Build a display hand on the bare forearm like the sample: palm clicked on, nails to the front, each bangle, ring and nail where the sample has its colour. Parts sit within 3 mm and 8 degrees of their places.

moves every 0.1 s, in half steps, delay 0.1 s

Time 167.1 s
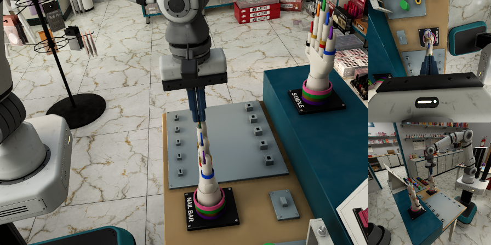C537 R495599381500600499400500494004e409518409

R500500500
hold
hold
hold
R500486500
R498472498
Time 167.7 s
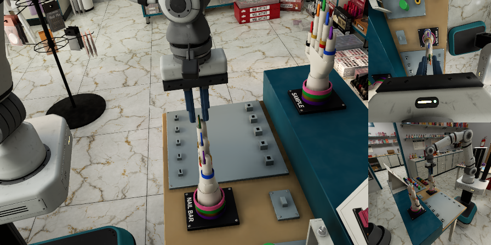C537 R495598381500600499400500494013e409518409

R486460490
R472456478500500500537
R454456462
R440462450
R438470449
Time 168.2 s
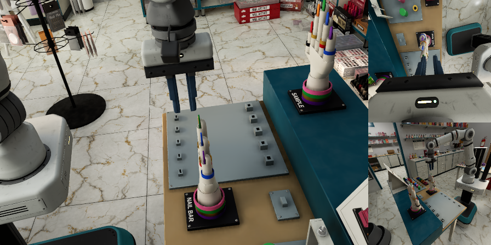C537 R485587374500600499400500494027e400515408

R447478455
R463486469
R477494483
R489498492
hold
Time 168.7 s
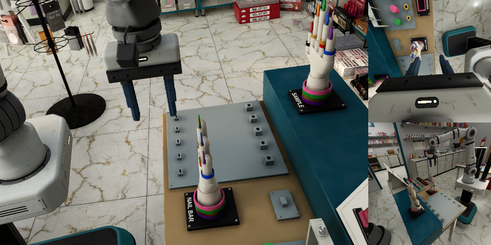C537 R476584366500600499400500494050e394513408

hold
hold
hold
hold
hold
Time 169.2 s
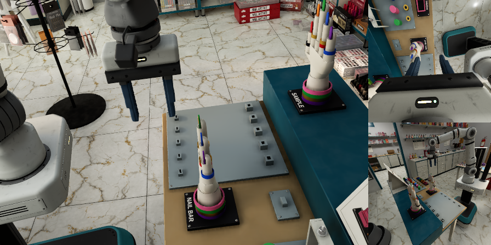C537 R476584366500600499400500494050e395513408

hold
hold
hold
hold
hold
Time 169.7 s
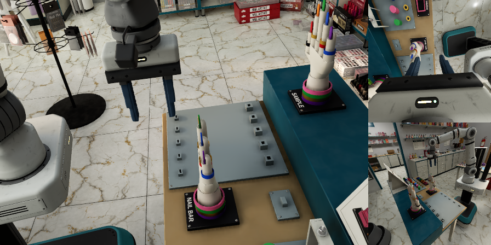C537 R476584366500600499400500494050e395513408

done
